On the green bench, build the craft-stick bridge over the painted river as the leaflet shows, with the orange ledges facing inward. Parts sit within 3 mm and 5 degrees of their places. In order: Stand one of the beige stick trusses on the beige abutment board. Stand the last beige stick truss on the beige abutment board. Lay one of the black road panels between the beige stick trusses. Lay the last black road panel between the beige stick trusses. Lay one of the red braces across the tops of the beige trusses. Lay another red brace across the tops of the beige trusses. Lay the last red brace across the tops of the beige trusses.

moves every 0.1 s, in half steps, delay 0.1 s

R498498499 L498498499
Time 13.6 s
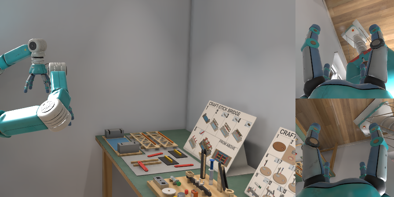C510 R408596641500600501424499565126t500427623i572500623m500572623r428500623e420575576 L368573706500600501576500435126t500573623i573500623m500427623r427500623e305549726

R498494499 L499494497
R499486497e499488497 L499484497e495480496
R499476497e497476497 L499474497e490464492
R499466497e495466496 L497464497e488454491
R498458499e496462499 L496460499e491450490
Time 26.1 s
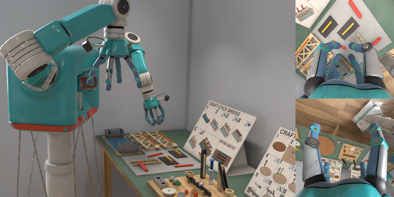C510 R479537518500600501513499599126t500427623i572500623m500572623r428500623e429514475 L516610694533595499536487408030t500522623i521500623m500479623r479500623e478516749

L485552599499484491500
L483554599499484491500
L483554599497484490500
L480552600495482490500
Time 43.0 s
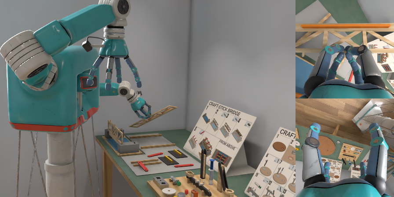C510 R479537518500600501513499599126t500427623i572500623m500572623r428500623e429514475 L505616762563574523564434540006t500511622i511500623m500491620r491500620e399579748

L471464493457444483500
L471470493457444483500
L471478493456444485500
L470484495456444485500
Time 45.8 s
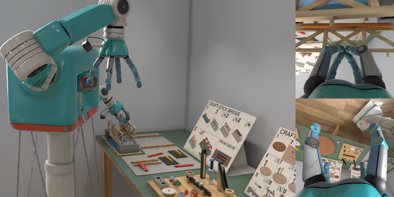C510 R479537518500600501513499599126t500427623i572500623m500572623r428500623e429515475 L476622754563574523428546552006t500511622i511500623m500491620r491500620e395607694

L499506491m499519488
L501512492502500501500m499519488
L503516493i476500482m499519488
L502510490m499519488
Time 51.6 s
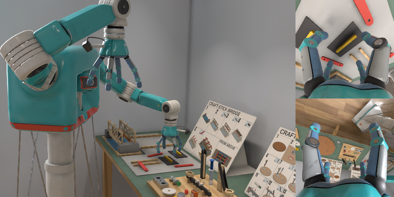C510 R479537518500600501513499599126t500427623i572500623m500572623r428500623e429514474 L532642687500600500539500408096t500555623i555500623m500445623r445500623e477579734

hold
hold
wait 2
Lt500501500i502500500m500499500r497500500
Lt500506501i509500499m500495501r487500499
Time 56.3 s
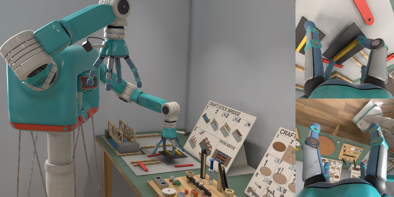C510 R479537518500600501513499599126t500427623i572500623m500572623r428500623e429514474 L531644687500600500537500407074t500544623i582500620m500456623r421500620e476579734

L487476512
L478458524499502502500
L469442535499502504500e478474541
L461430545499500504500e470466550
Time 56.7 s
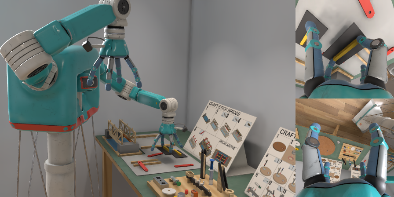C510 R479537518500600501513499599126t500427623i572500623m500572623r428500623e429514475 L529640689499600499536500407074t500544623i581500620m500456623r424500621e475577738

L454418551500500506500
L450416558500500506500r501500501
L445422564498500506500
L436442570497502507500
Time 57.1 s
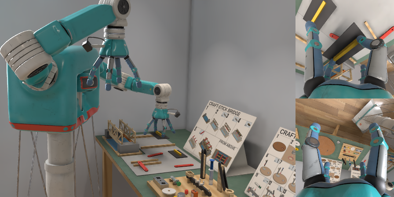C510 R479537518500600501513499599126t500427623i572500623m500572623r428500623e429514475 L518622702496600499536500407074t500544623i581500620m500456623r424500622e467567750

L431464578496502509500
L427482583496500509500
L426494585496500509500
L425500582496502509500e426422529
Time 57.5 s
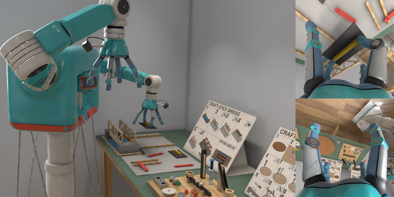C510 R479537518500600501513499599126t500427623i572500623m500572623r428500623e429514475 L503616719490599496536500407074t500544623i581500620m500456623r425500622e452551762

L424502584496502509500e436412520
L427502581498502510500e451396509
L434502575499502508500e488374491
L434504569496502509500e533352466
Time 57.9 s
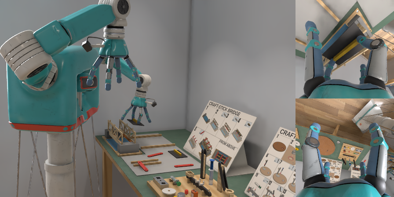C510 R479537518500600501513499599126t500427623i572500623m500572623r428500623e429515475 L487617737483598494535500406074t500544623i581500620m500456623r425500622e439532766

L434502575496502509500e558364450
L432502581497500507500e545408455
L438500577498500506500
L447500565499500504500
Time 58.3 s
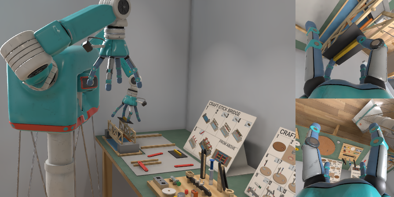C510 R479537518500600501513499599126t500427623i572500623m500572623r428500623e429514475 L473618753478597492534500406074t500544623i581500620m500456623r425500622e447505758

L458500546499500504500
L471498530500500504500
L486496514
L496496505
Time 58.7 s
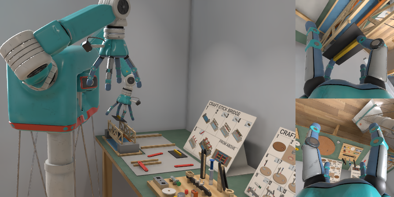C510 R479537518500600501513499599126t500427623i572500623m500572623r428500623e429514474 L465619762475596491534500406074t500544623i581500620m500456623r425500622e447502757

hold
hold
L496508500498500499500
L493518502
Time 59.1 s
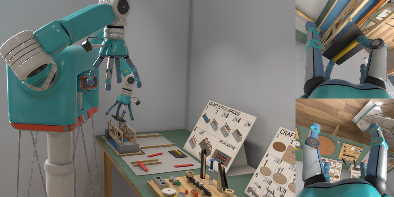C510 R479537518500600501513499599126t500427623i572500623m500572623r428500623e429514474 L465619762475596491534500406074t500544623i581500620m500456623r425500622e447502757

L495526502498498499500
L497528503
L497532501
L500534500
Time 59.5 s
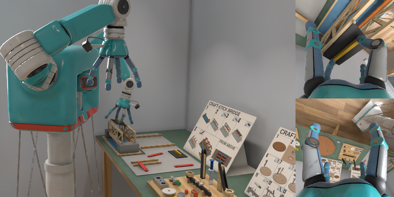C510 R479537518500600501513499599126t500427623i572500623m500572623r428500623e429514474 L464624763475596490535499406074t500544623i581500620m500456623r425500622e444509760

L500538500
L500540500
L500536500
L500526500501500498500
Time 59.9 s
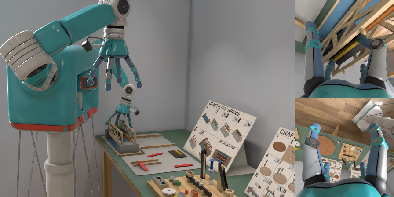C510 R479537518500600501513499599126t500427623i572500623m500572623r428500623e429514474 L464634762475596490535499406074t500544623i581500620m500456623r425500622e438520765

L498518499502500494500
L498512499504500491500
L496508499504502489500
L497506501505500487500
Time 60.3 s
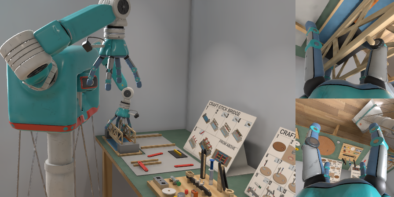C510 R479537518500600501513499599126t500427623i572500623m500572623r428500623e429514474 L465639762480598491535499406074t500544623i581500620m500456623r425500622e436525766

L498504499506500485500
L498502499505500487500
L496502500505500487500
L495502502506500485500
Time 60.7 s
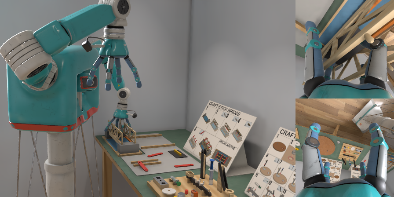C510 R479537518500600501513499599126t500427623i572500623m500572623r428500623e429514474 L464640762489599495535499406074t500544623i581500620m500456623r425500622e436523766

L495502502506500485500
L494502500503500486500
hold
hold
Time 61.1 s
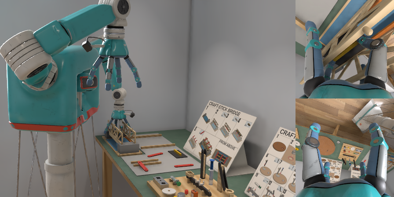C510 R479537518500600501513499599126t500427623i572500623m500572623r428500623e429514474 L464641763500600499535499406074t500543623i581500620m500456623r425500622e437520765

hold
hold
hold
Le507498498
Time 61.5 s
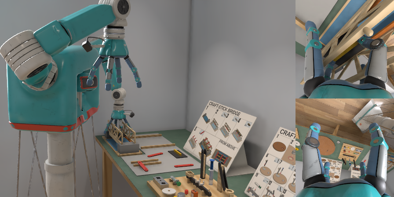C510 R479537518500600501513499599126t500427623i572500623m500572623r428500623e429514474 L464641763500600499535499406074t500544623i581500620m500456623r425500622e437520765

hold
hold
Lt500490499i502500499m500514499
Lt500498500i501500500m500503500
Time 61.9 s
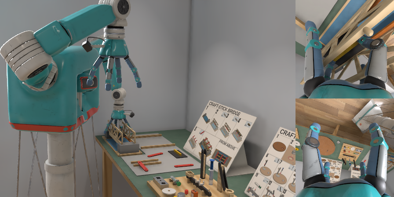C510 R479537518500600501513499599126t500427623i572500623m500572623r428500623e429515475 L464641763500600499535499406074t500544623i581500620m500456623r425500622e438519765

Lt500501500m500499500
Lt500503500m500498500
Lt500504500m500497500
Lt500506500i503500498m500494500r496500498
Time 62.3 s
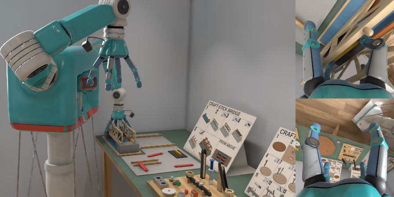C510 R479537518500600501513499599126t500427623i572500623m500572623r428500623e429515475 L463641763500600499535499406079t500546623i581500620m500454623r425500622e438519765

Lt500509500i508500494m500489500r489500494
Lt500507500i508500494m500488500r488500493
Li509500494m500490500r489500493
Li509500493r490500493
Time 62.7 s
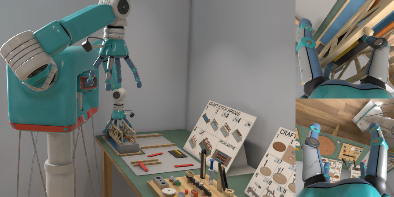C510 R479537518500600501513499599126t500427623i572500623m500572623r428500623e429515475 L463641763500600499535499406097t500555623i588500615m500444623r415500617e438519765

L500496500m500498500r490500493
Li505500496m500502500
L500490500m500504500
L500474500r498500498
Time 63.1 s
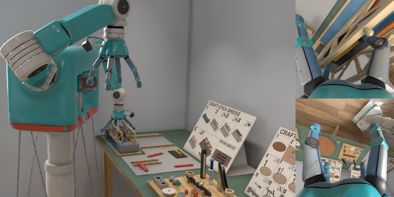C510 R479537518500600501513499599126t500427623i572500623m500572623r428500623e429515475 L464641763500600499535499406100t500555623i596500609m500441623r406500610e438519765

L498454499
L498432499e525428473
L507418494501500498500
L529416481501500496500
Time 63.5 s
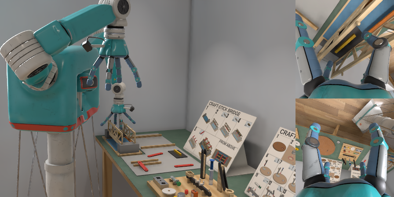C510 R479537518500600501513499599126t500427623i572500623m500572623r428500623e429514475 L464630763500600499535499406097t500555623i596500608m500444623r406500610e442509761

L549430468501500496500
L574460454502500494500
L588484444502500494500
L594496442502500494500
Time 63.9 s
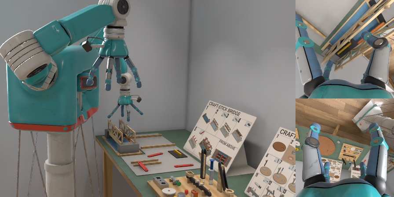C510 R479537518500600501513499599126t500427623i572500623m500572623r428500623e429514474 L476619755504600501535499406097t500555623i596500608m500444623r406500610e446497755

L595496443503500493500
L594494442504500491500
L595492445504498491500e476636544
L594496447504498491500
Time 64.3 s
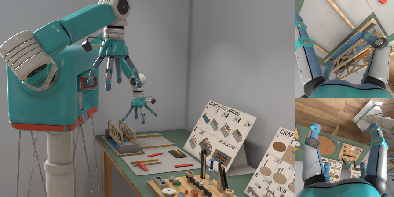C510 R479537518500600501513499599126t500427623i572500623m500572623r428500623e429514474 L497618742509600503535499406097t500555623i596500608m500444623r406500610e443513762

L592504446504500491500
L589518447503500493500
L586534445503500493500
L582550448503500493500
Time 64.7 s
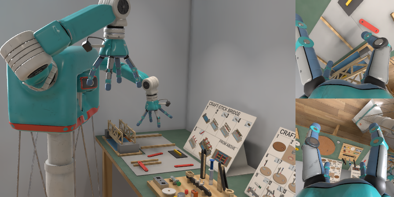C510 R479537518500600501513499599126t500427623i572500623m500572623r428500623e429515475 L515620732514599504535499406097t500555623i596500608m500444623r406500610e447543764

L577558453503500493500r497500497
L574560454503500493500
L569556456503500493500
L562550462502500494500
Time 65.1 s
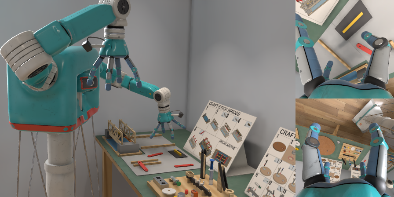C510 R479537518500600501513499599126t500427623i572500623m500572623r428500623e429515475 L532632721518598506535500406097t500555623i596500608m500444623r406500610e461564755

L550540470502500494500r498500498
L535528477
L521516485
L509506495501500498500r497500497
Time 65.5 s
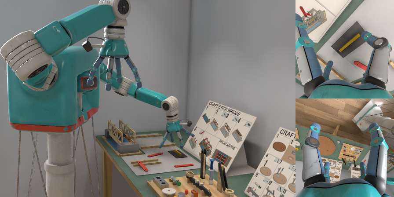C510 R479537518500600501513499599126t500427623i572500623m500572623r428500623e429515475 L544642713522597508535500406097t500555623i596500608m500444623r406500610e470573745

hold
hold
hold
hold
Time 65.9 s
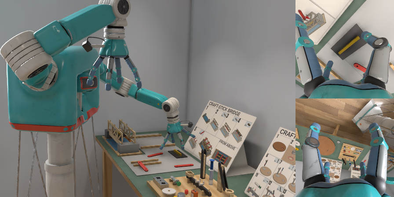C510 R479537518500600501513499599126t500427623i572500623m500572623r428500623e429515475 L545643713522597508535500406097t500555623i596500608m500444623r406500610e471573744

hold
hold
L499494502
hold
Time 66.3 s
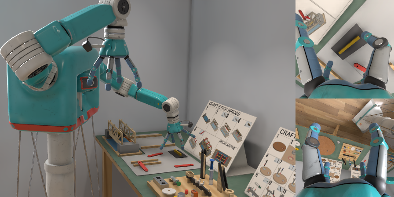C510 R479537518500600501513499599126t500427623i572500623m500572623r428500623e429515475 L545642713522597508535500406097t500555623i596500608m500444623r406500610e471573744

hold
hold
L497508497499500502500
L496522494
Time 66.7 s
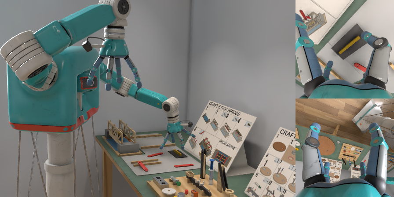C510 R479537518500600501513499599126t500427623i572500623m500572623r428500623e429515475 L545642713522597508535500406097t500555623i596500608m500444623r406500610e471573744

L497530492499502504500
L498532495499502504500
L499526497
L498518499
